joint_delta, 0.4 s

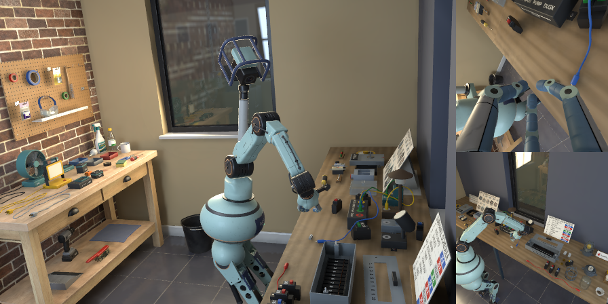R joints 46 37 88 32 89 29, 374 -223 159, -3 71 -70, 2 -70 -71, 17, tips 0 -17 147, 14 8 147, -15 9 146. Torso joints 289. Base. Camera 698 -1962 908, -35 90 -26, 94 34 -10

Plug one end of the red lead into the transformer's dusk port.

R499501499500500501501t500500500i500500500m500500500 B490460501
